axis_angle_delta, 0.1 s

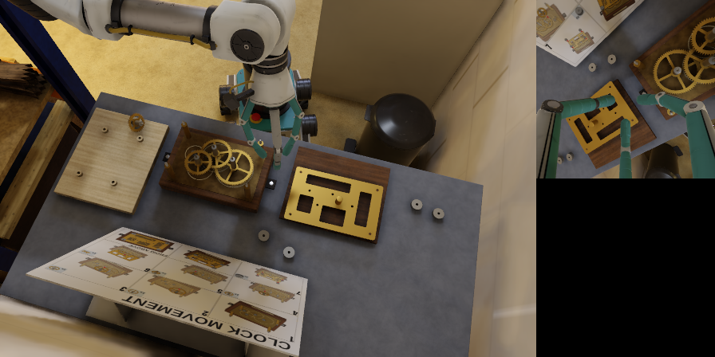R 540 -32 126, 38 2 -93, -93 -2 -38, 37, tips 0 -25 199, 22 13 200, -21 12 200. Base. Camera 892 -77 872, -38 3 -93, 9 100 0

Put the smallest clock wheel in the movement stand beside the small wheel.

position: -3.2 -5.6 0.0; rotation: -0.59 -0.79 0.14 5.5; thumb: 0.0 0.0 0.0; index: 0.0 0.0 0.0; middle: 0.0 -0.1 0.0
base: 0.0 0.0 0.0
